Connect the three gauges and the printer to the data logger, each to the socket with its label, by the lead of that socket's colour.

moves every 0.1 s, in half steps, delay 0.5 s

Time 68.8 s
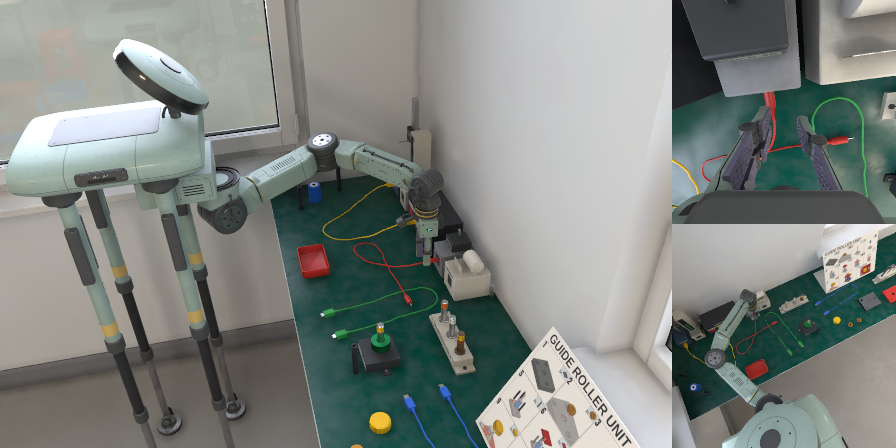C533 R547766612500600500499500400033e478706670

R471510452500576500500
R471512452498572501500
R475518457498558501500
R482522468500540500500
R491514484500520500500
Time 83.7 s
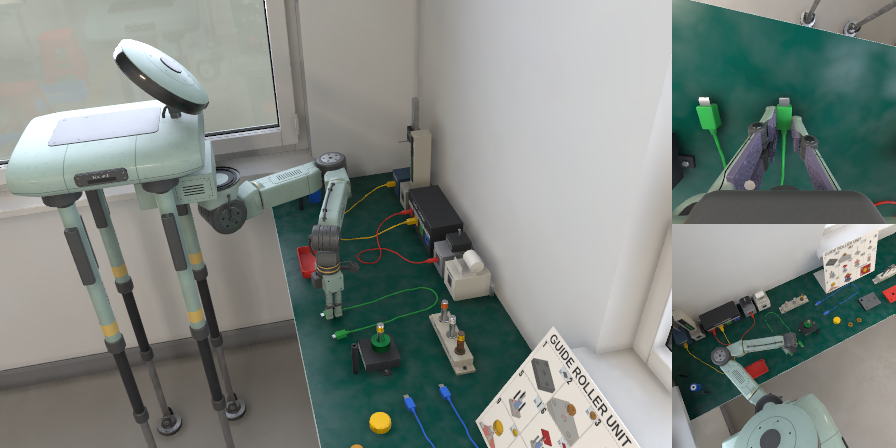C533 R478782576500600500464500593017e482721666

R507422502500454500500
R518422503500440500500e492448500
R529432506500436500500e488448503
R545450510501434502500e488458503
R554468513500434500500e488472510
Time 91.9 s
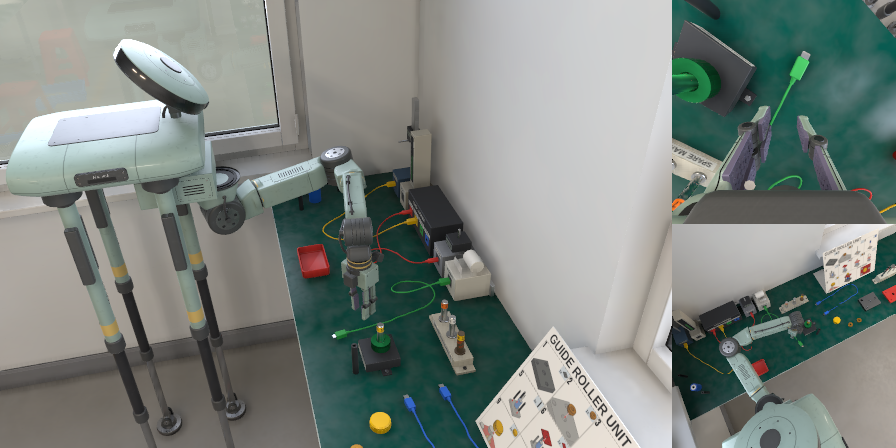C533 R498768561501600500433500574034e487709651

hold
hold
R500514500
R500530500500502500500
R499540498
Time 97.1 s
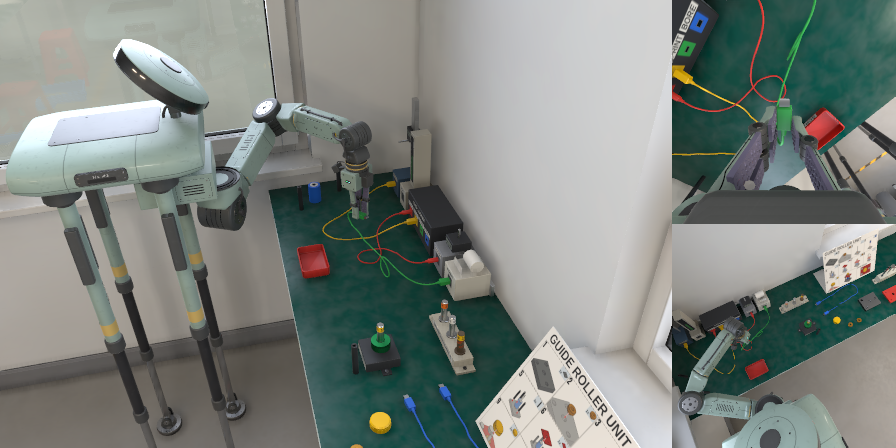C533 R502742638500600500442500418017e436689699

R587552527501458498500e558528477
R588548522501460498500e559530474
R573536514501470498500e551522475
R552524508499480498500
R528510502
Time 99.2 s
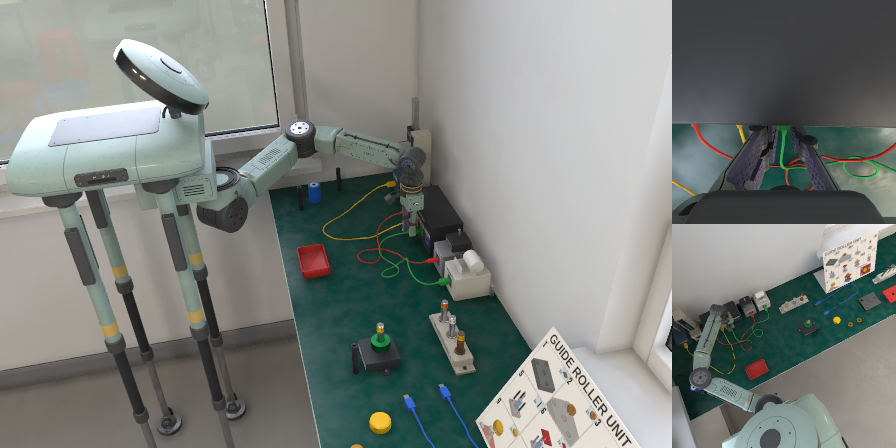C533 R543773658500600500521500402017e459705690

R520500505500498494500
hold
hold
R513500502500498494500e498492501
R504500501499498496500e496490501
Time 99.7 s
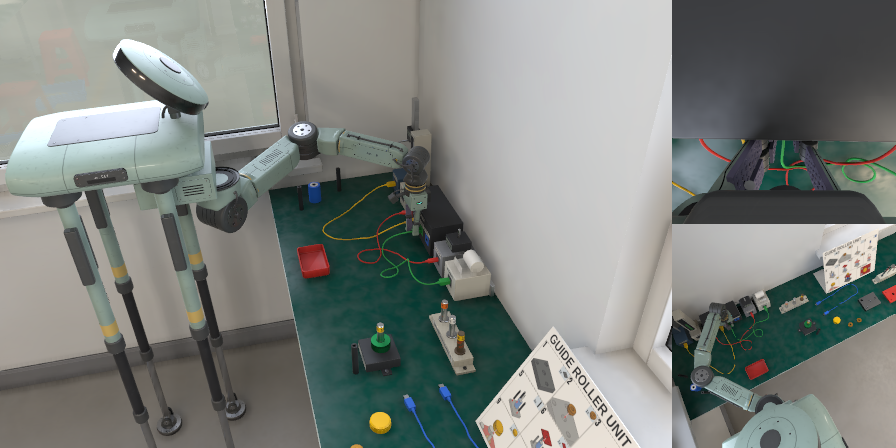C533 R545773658499600500520500402017e461706689

R500500500
R498500499501498498500
hold
R500500500500500500500
hold
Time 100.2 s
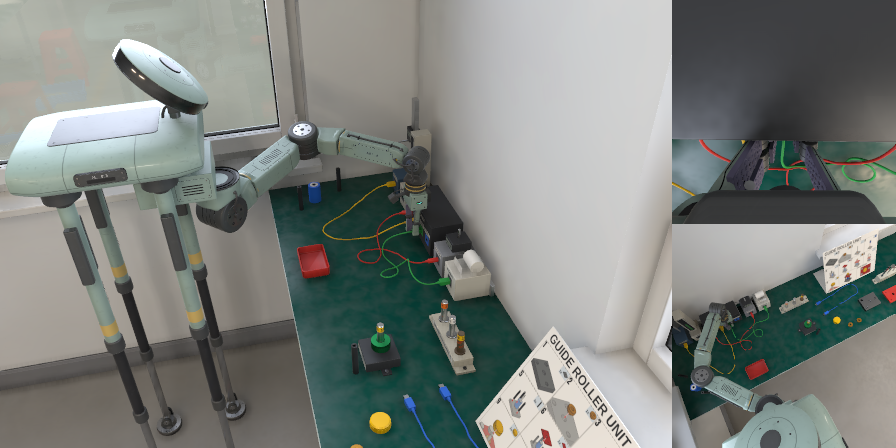C533 R545773658499600500520500402017e461706689

hold
R500500500500500500517
hold
hold
hold
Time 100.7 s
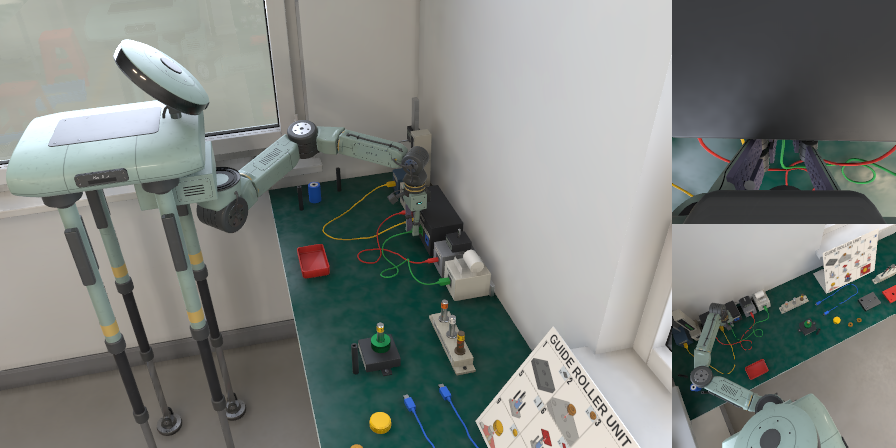C533 R545773658500600500521500402017e460705689

hold
hold
hold
hold
R496480499
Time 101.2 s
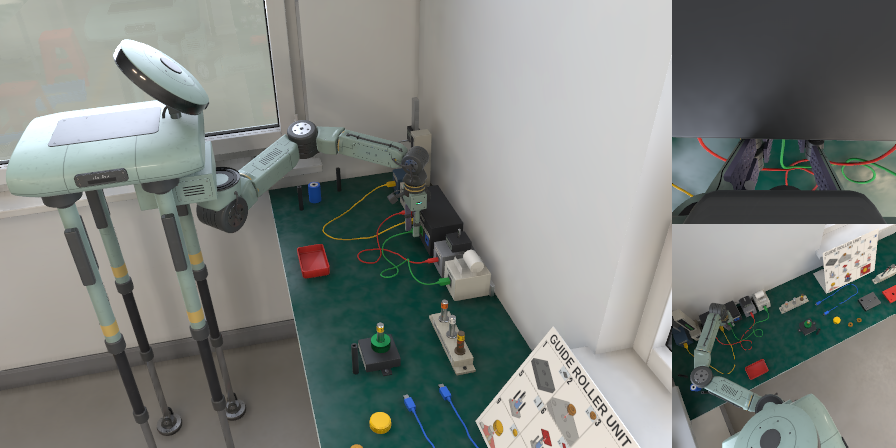C533 R545773658500600500521500402032e460705689

R493458498
R491434498
R489422497e487462498
R477416494e479454500
R462424492e468454505
R441444490e457480523
R425464486e451498533
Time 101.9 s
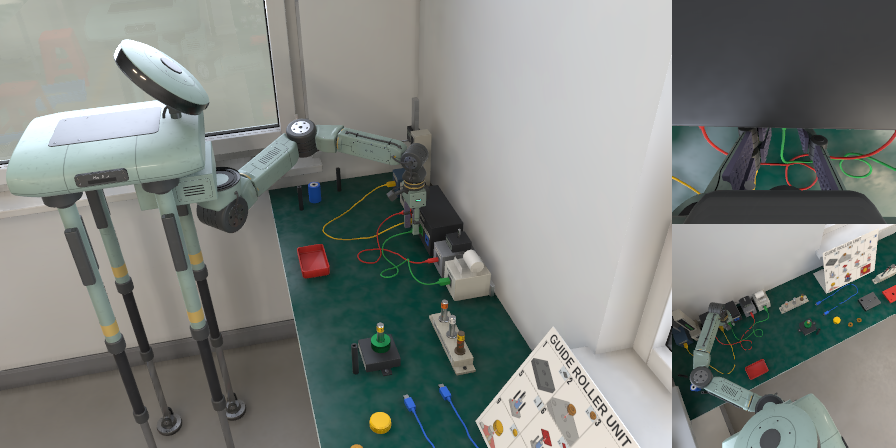C533 R544769658500600500521500402034e459703690

R427480486e451502533
R442488488e463496521
R469496493e480496510
hold
R500502500
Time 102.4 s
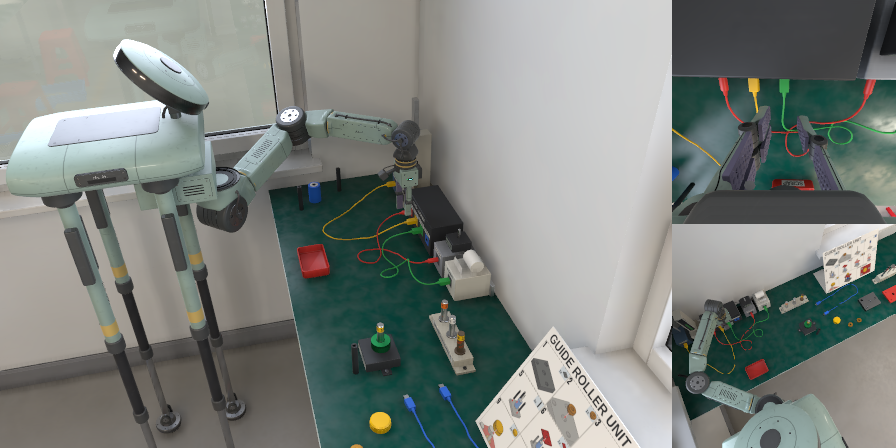C533 R536749656501600500521500402034e452693691

hold
R500500500
B499496500
B497489500
B495480500
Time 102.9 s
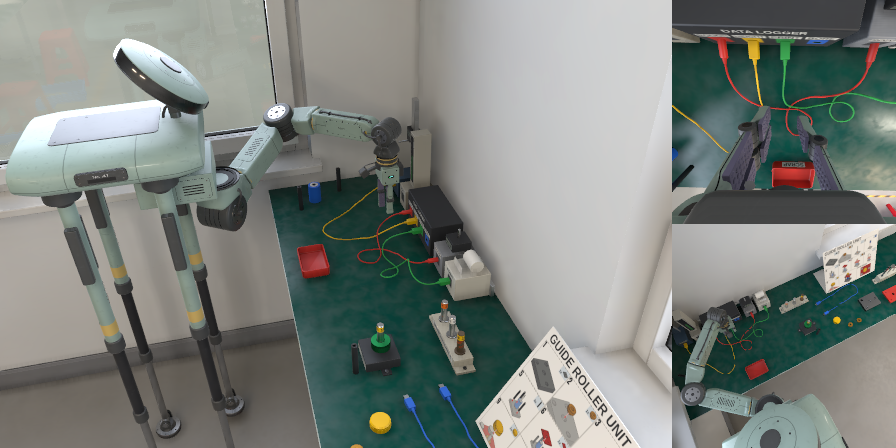C533 R524746654501600500521500402034e444693696

B494473500
B492468500
B491463500
B490461500
B491460500
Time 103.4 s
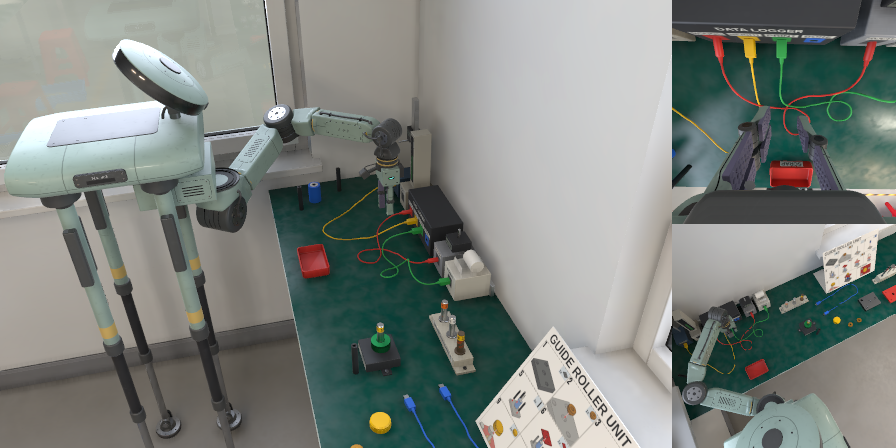C533 R523746651500600500521500402034e444693695

B491461500
B491464500
B492469500
B494474500
B496481500
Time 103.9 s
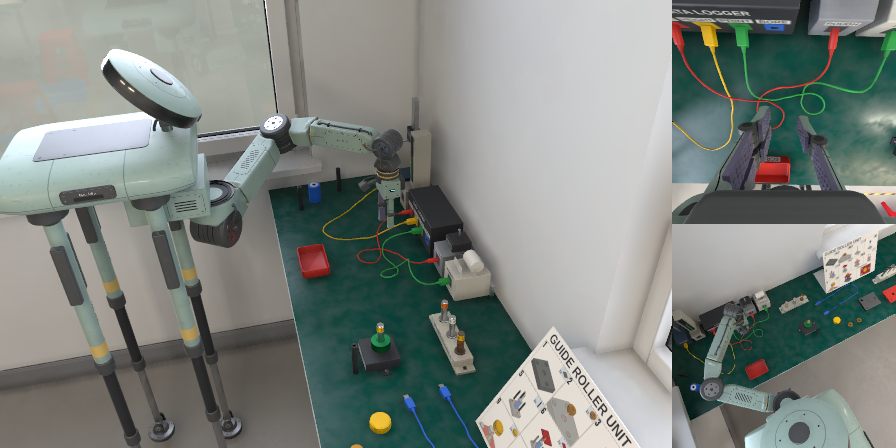C533 R523746632500600500521500402034e443693677

B497489500
hold
hold
hold
hold
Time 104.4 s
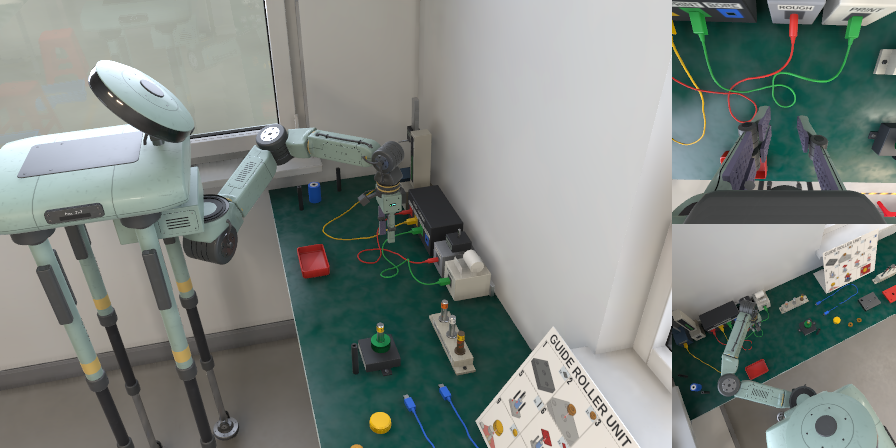C533 R522746615500600500521500402034e442693658

hold
R505504476500492500500
R512510449500484500500
R518516420500474500500
R521518402500466500500e562512463
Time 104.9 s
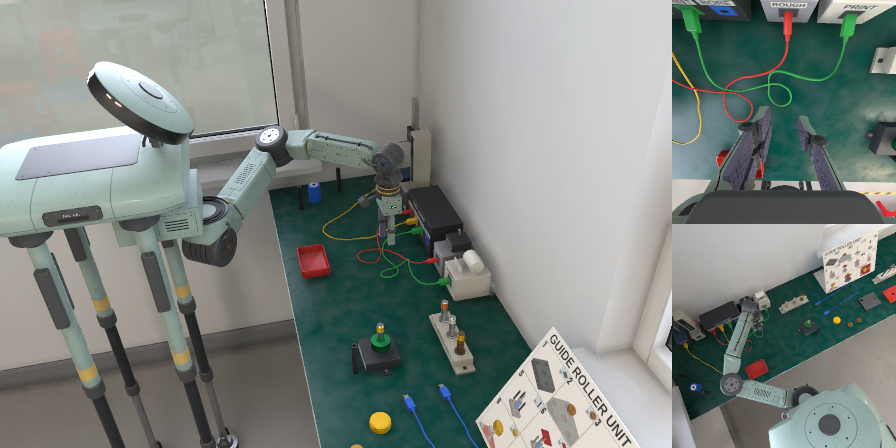C533 R522746613500600500521500402034e442693656

R523520393500460500500e569516457
R526522388500454500500e570508446
R526522388500452500500e564496440
R524520389499450498500e562496434
R524520391499450498500e559496431
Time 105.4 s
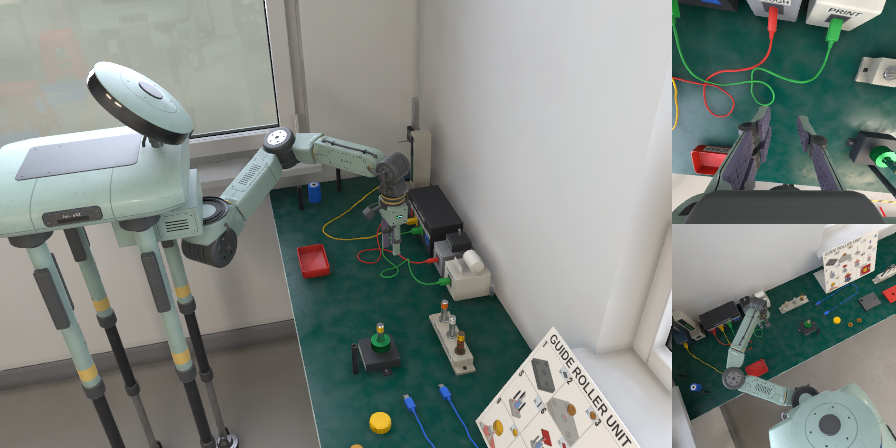C533 R524749601500600500534500406034e448693652

R526520388499448498500e559498422
R526522388500446500500e555500417
R524522391500448500500e549504417
R526520388499446498500e547506411
R526520388499448498500e542510409
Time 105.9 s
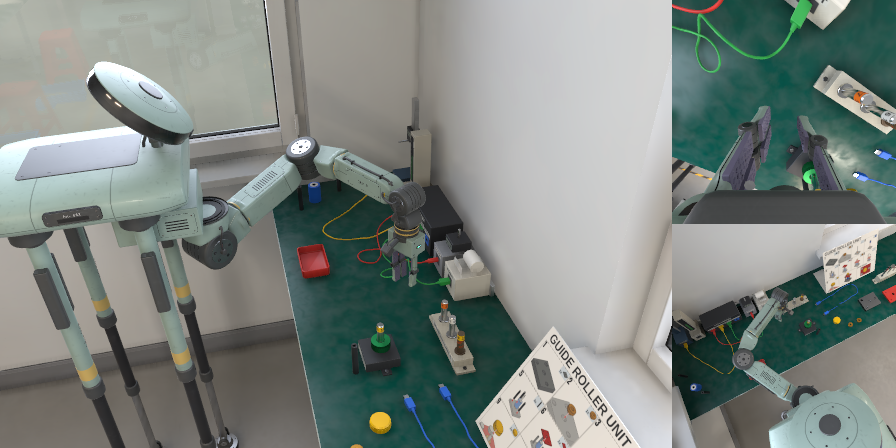C533 R531754572500600500570500429034e465694637

R524520391498450499500e537512406
R524522391499452498500e530516404
R524522391499452498500e527520398
R524522389499454498500e520522392
R525524393499458498500e515530389
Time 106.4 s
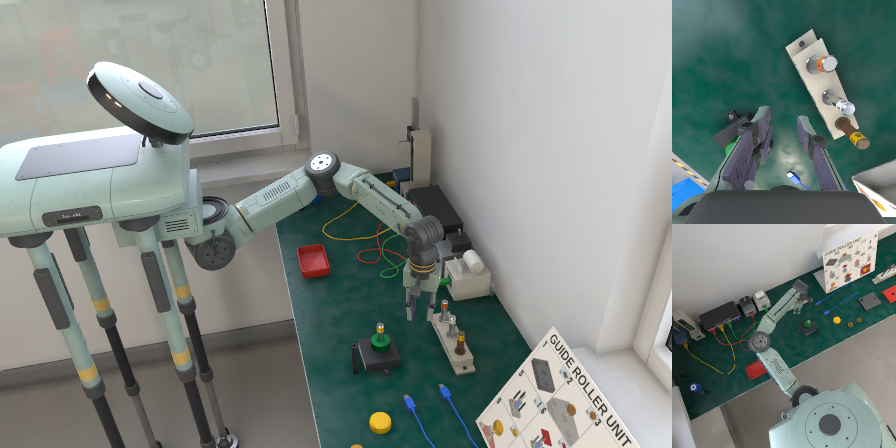C533 R537760542499600501595501469034e480694615

R525524399499464498500e507532390
R520528417499476498500e502530406
R514526442499488498500
R509518468
hold
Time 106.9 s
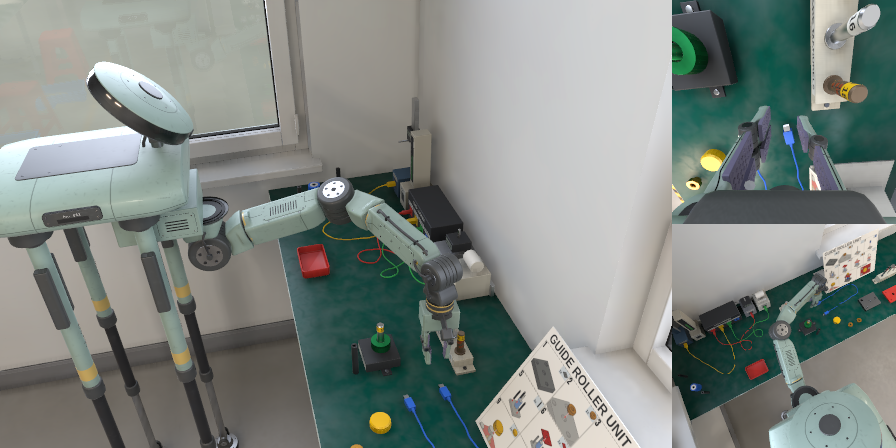C533 R544766513499600501599501512034e488699587

hold
hold
hold
hold
R499514504500496500500
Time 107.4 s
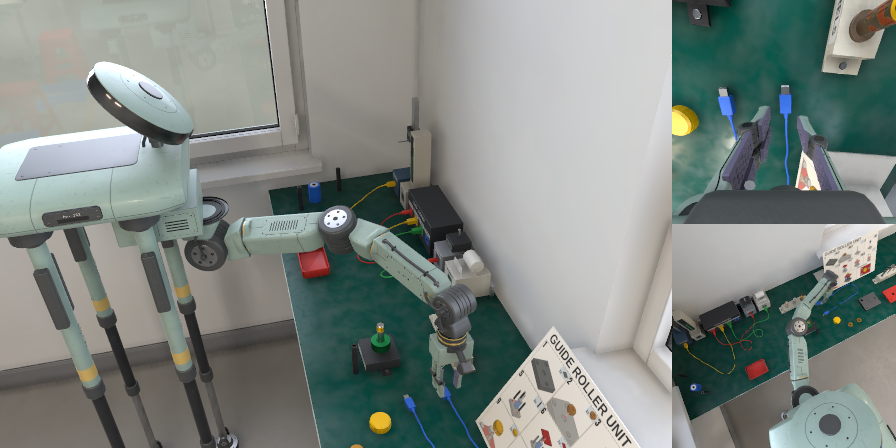C533 R547771497499600501596500527034e488707565

R500528506500494500500
R500538506500494500500
R501538504
R501534502
R501526502
R500512500
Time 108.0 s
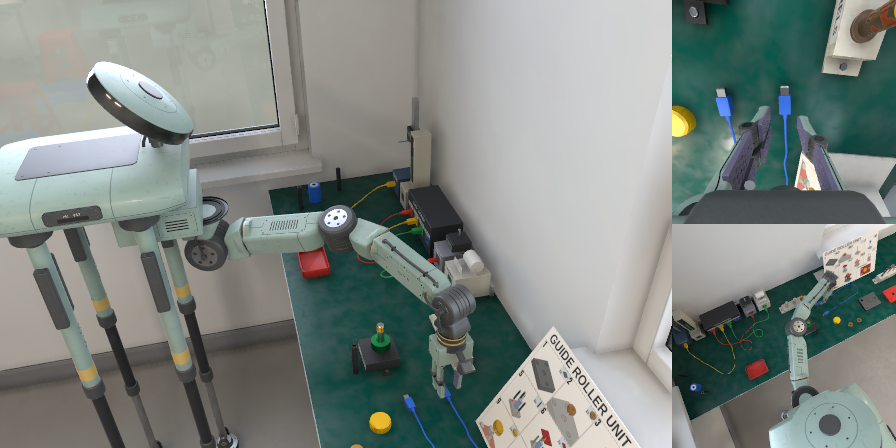C533 R547773497500600500596500529034e489707566

hold
hold
hold
R500500500500498500466
hold
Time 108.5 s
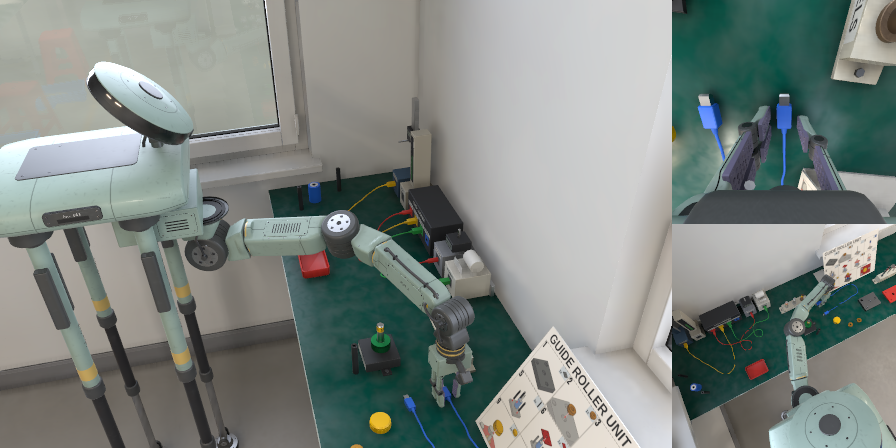C533 R547781498500600500595500531034e490711567

hold
hold
hold
hold
hold
hold
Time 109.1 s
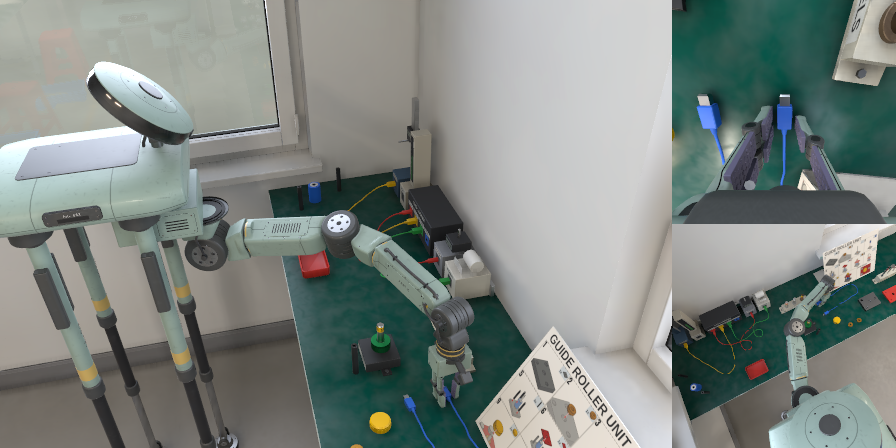C533 R547781498500600500595500532024e490712567

hold
hold
R498480515500504500500e499480517
R497456532500510500500e498464536
R496432551498528501500e498456557
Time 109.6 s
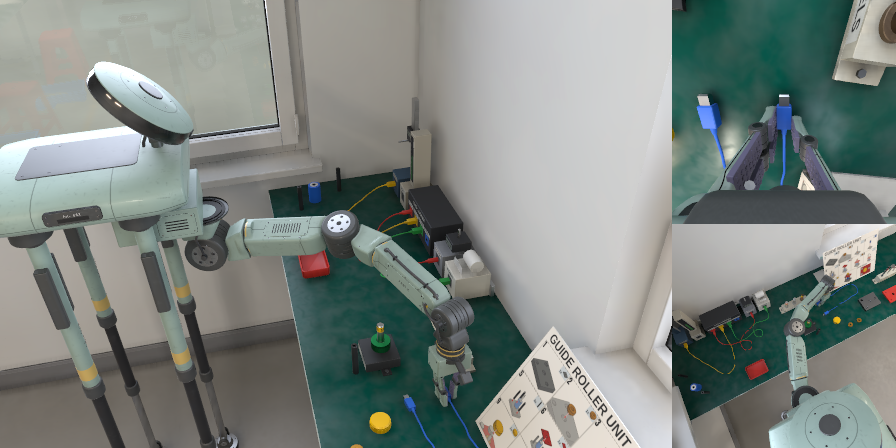C533 R547781498500600500595500532017e490712567

R496422566500546500500e495456568
R493422577500560500500e493456575
R493430581501568502500e488462574
R492438588501572502500
R491450590501572502500
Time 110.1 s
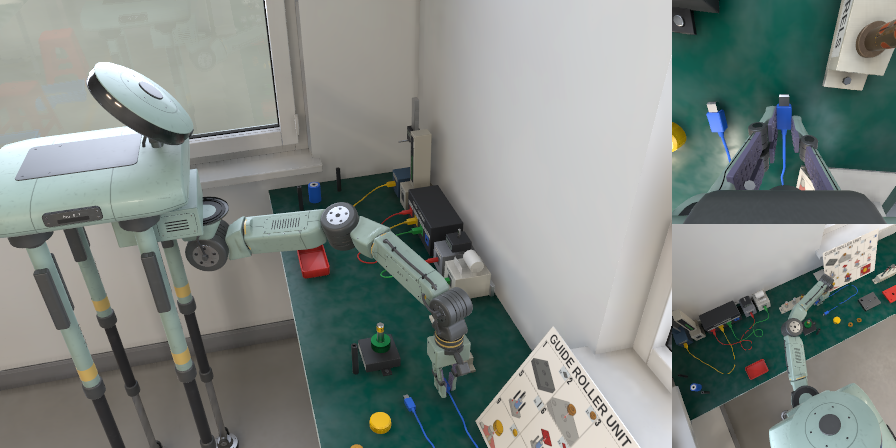C533 R547776502500600500596500526017e490708571

R492462594502572501500
R493472598502572501500e477488580
R492482600501572502500e474492581
R492490600501570502500e471500579
R492500607501570502500e470510582
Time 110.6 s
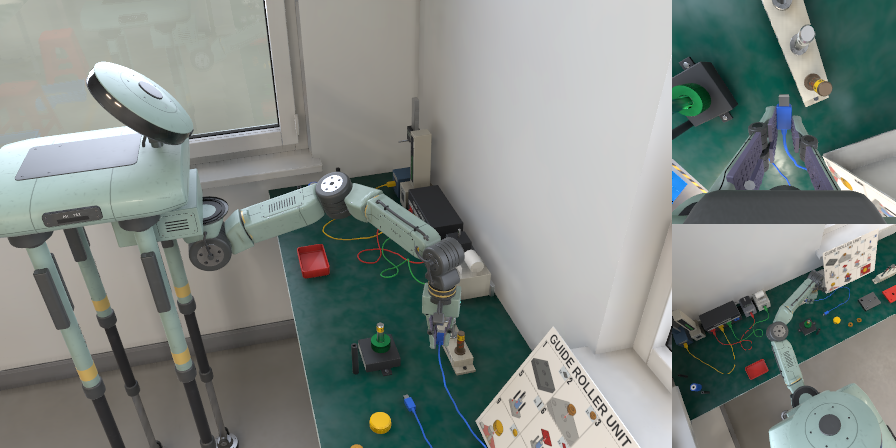C533 R545757523501600499595499470017e487697591

R490508609500568500500e466512583
R489512614500560500500e462514582
R489514614502550501500e459514574
R491512611501528502500e459512566
R491512611e454508563
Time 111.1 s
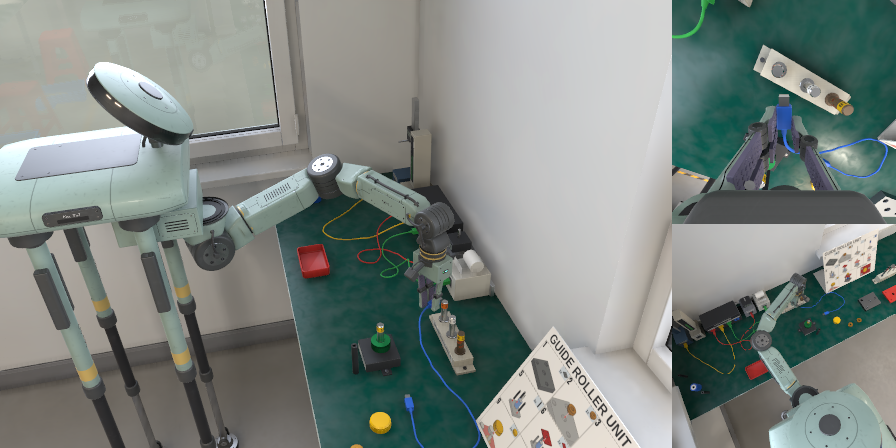C533 R543752549500600500558500418017e481695612

R489512614500502500500e455508559
R489514614e454510555
R491514613e453510551
R489514614e455512546
R490512609e457510540
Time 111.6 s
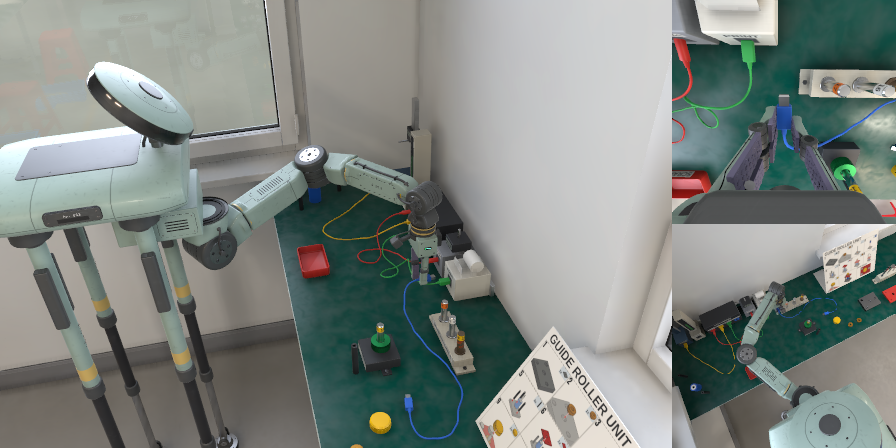C533 R540755579500600499520500402017e471698633

R491514613e459514537
R495520612e461516532
R497526609e468516526
R503538603e478520519
R508546591
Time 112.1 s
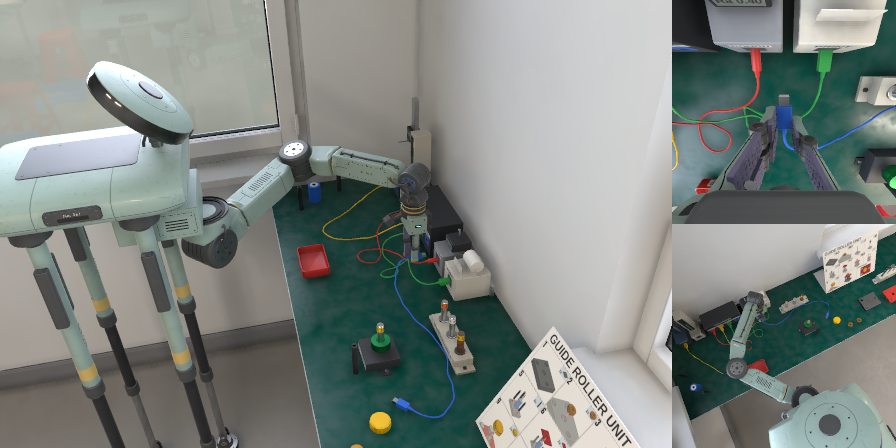C533 R538758608500600499519499402017e458701648

R514548561
R515544531
R511526509
R504510501502500499500
hold
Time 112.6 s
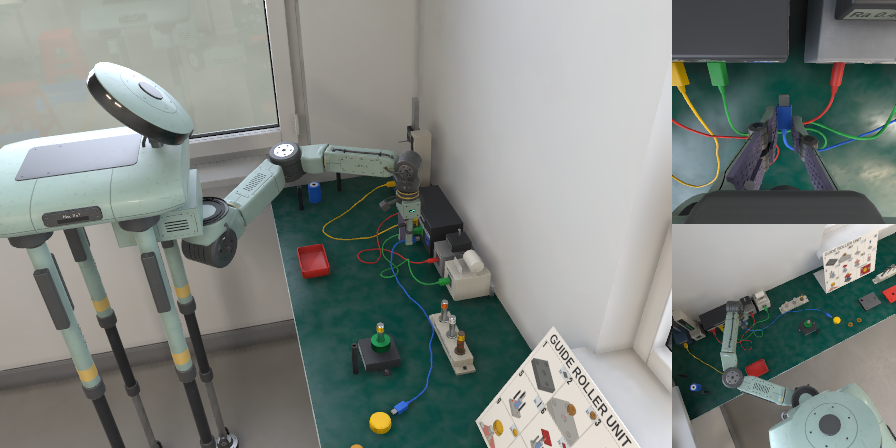C533 R537765636500600499519499402017e449706655

R500498500
hold
hold
hold
R500498500
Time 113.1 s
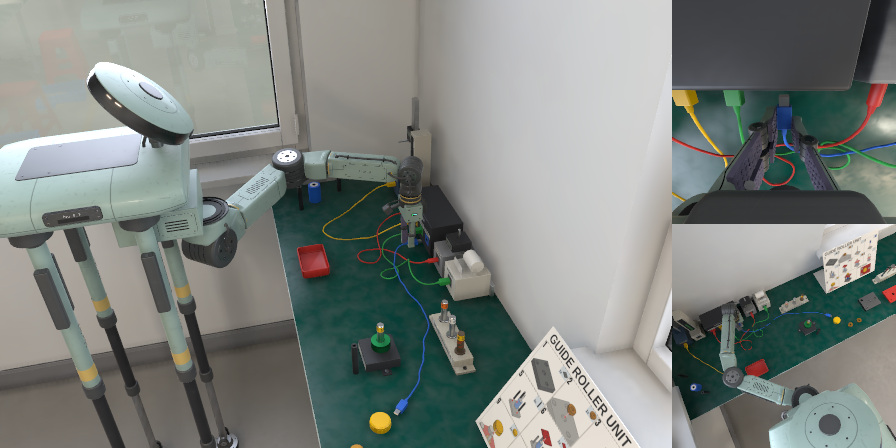C533 R540773643500600500519500402017e450711656

hold
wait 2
R511500503
R522500504
R526502503500502500500
R522500504
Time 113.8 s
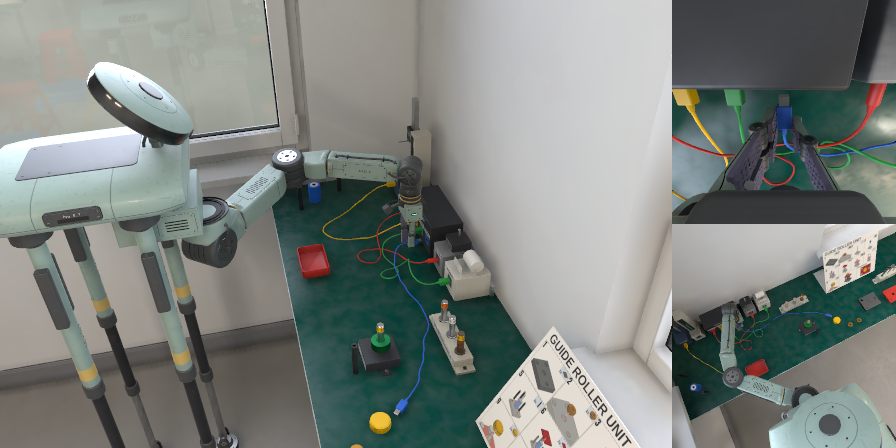C533 R540772643500600500519500402017e450711656

R520500505
R520500505
R524500505501498498500
R524500505503500495500
R526500505502500491500
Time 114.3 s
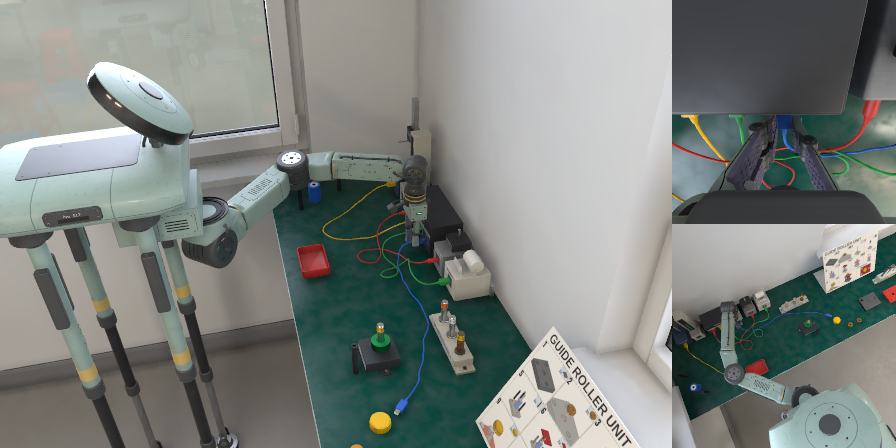C533 R544773644500600500519500402017e454712654

R524500505e507496496
R522500504e505496496
Re501494498
hold
hold
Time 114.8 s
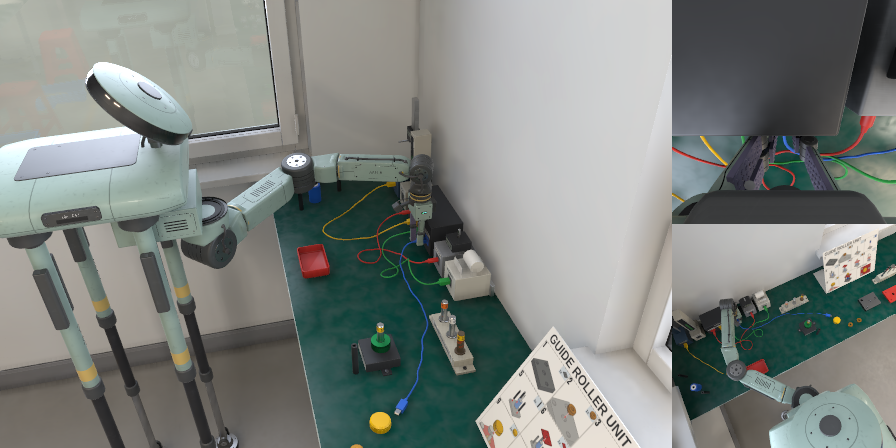C533 R547773644499600500518500402017e458713651

R513498502502500493500
R505498503501500496500
R501498502
R498498501
hold
hold
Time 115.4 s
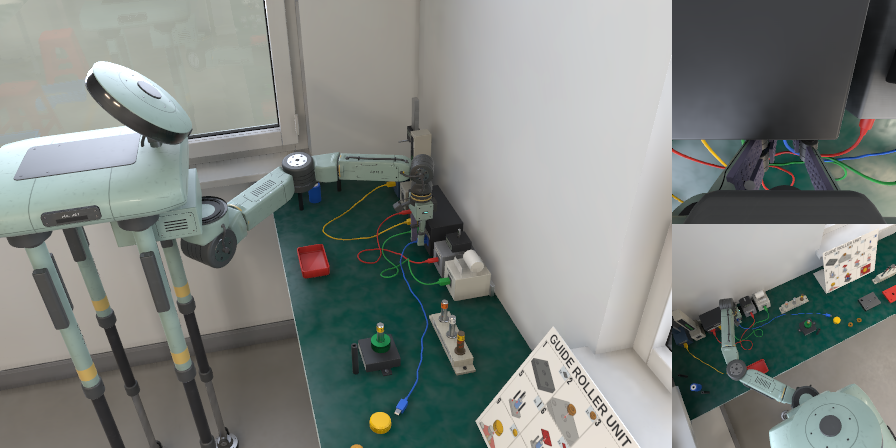C533 R547773644499600500519500402017e458712650

R500498500500502500517
hold
R500498500
hold
hold
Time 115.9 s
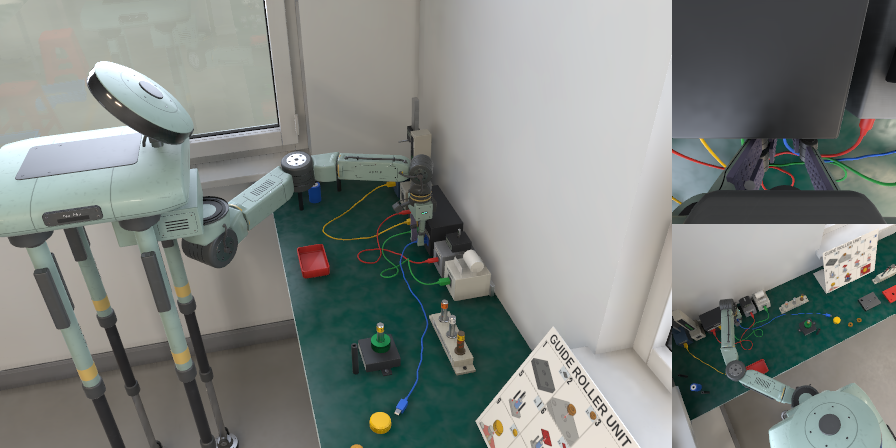C533 R547773644500600500519500402017e457712651

hold
hold
hold
hold
hold
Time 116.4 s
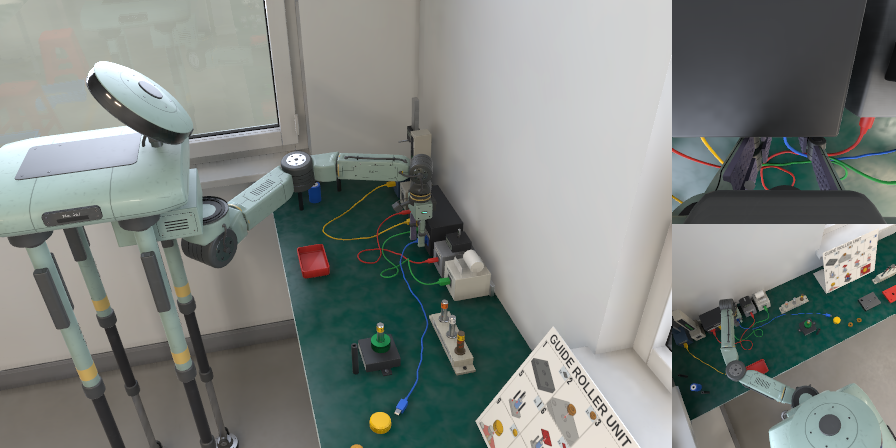C533 R547772644500600500518500402034e457712651

R500502500
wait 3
R498480499
R493460498
R491436498
R487422498e491460498
R478416496e480452502
R462422492e467454510
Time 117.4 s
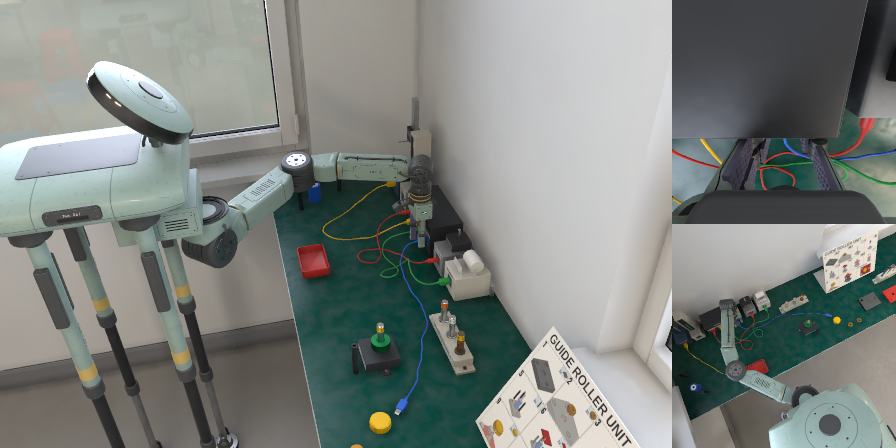C533 R547773644500600500518500402034e457712651

R440442488e449462523
R425462486
R428480488
R442488488
R467494493
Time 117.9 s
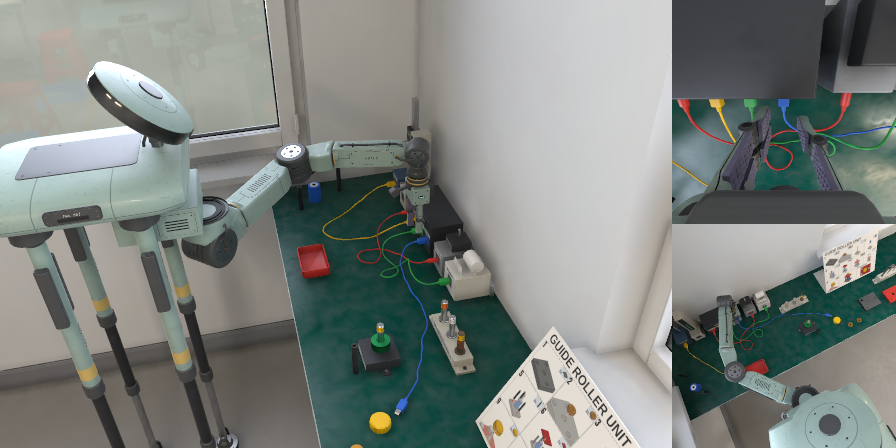C533 R544756644500600500518500402034e454704651

hold
hold
R502502499
hold
hold
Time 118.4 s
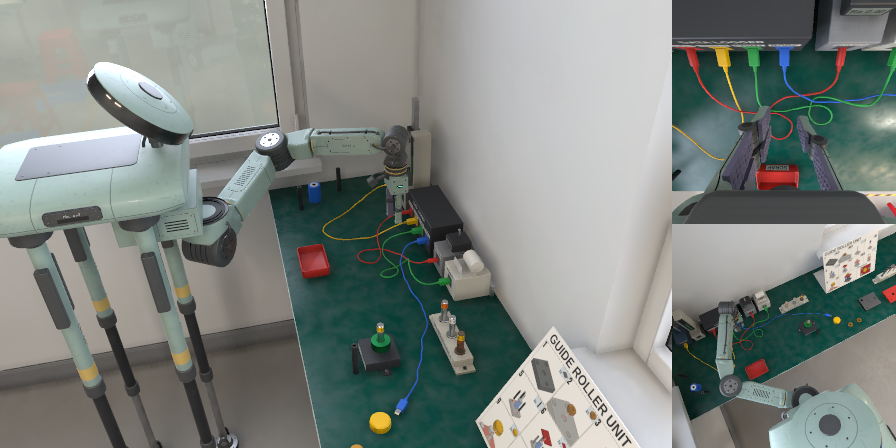C533 R528746640500600500518500402034e440697658

B501503500
B504510500
B509519500
B513528500
B515533500
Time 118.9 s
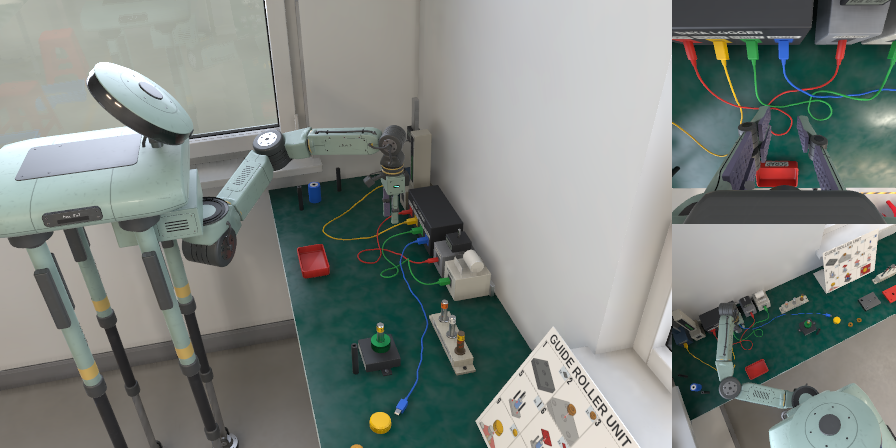C533 R526746640500600500518500402034e439697659

B514533500
B513529500
B510523500
B505512500
hold
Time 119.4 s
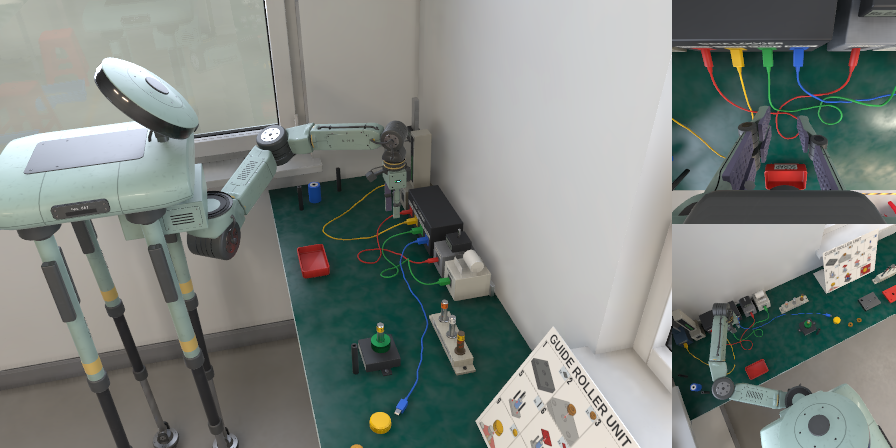C533 R529746649500600500518500402034e441697666

hold
hold
hold
hold
hold
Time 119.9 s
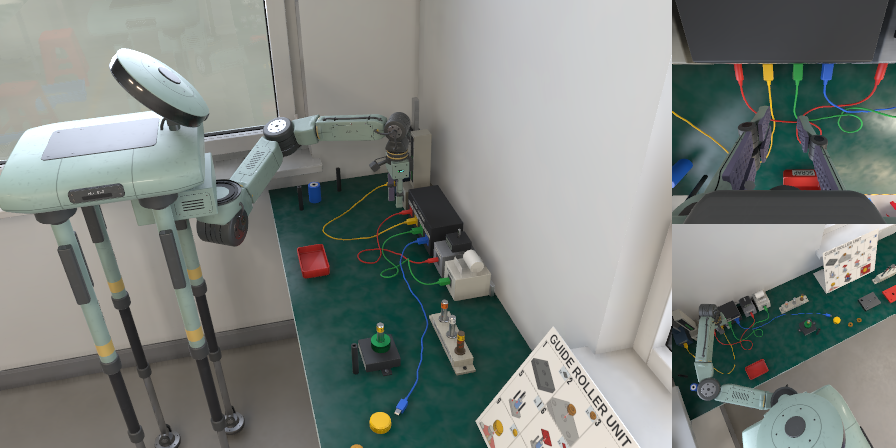C533 R532747663500600500518500402034e444697681

R499500475500506500500
R497502449500514500500
R495504418500524500500e514496492
R494504402500530500500e521496487
R495504389500536500500e530498483
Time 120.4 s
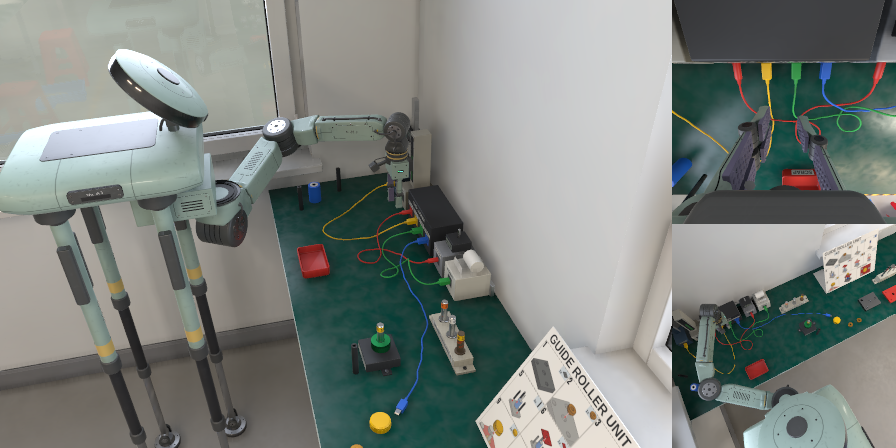C533 R531746662500600500518500402034e444697680

R494504387500538500500e536500479
R492504388500540500500e539500476
R492504388498542501500e544502473
R495504389498544501500e549502467
R495504389500544500500e551502462
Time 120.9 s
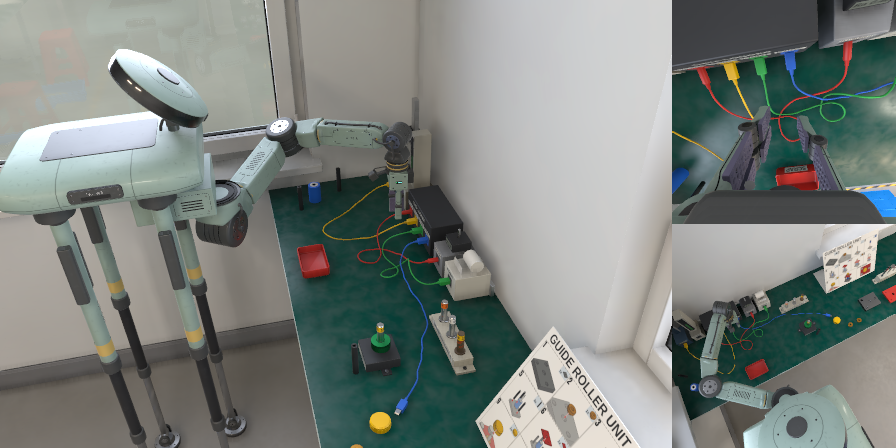C533 R530747644500600500500500400034e447697679

R493504390500544500500e554504457
R493504390498546501500e552504456
R494504387498548501500e556506448
R494506387500548500500e556506442
R492506388500550500500e556506436
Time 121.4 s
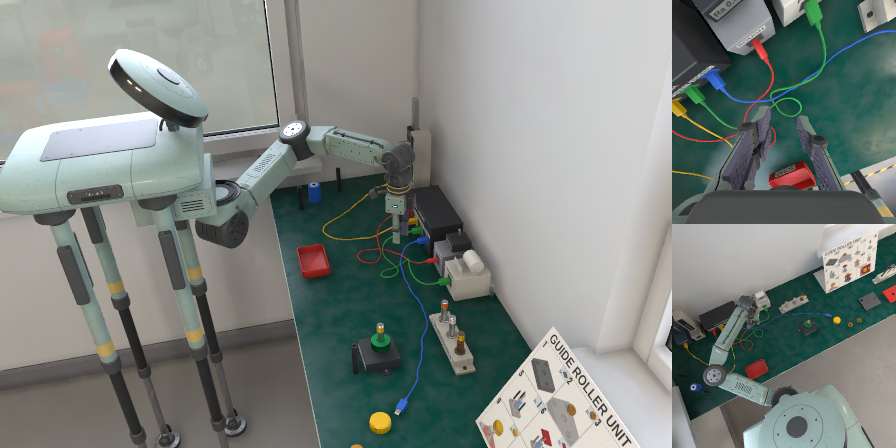C533 R529748614500600500462500407034e458697672

R492504388498550501500e553506432
R494504387498548501500e551508427
R495504389500548500500e548506421
R494504387499548498500e545508418
R492504388498548499500e540508415
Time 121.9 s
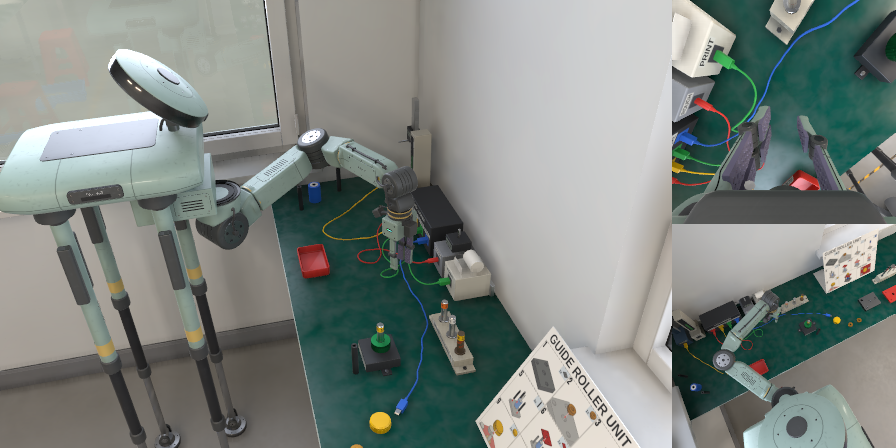C533 R527749585500600501427501431034e472698659

R492504388498546501500e536510410
R495504389500546500500e529508408
R494504387499544498500e525506401
R493506390498542499500e519510403
R492504388498542499500e514510398
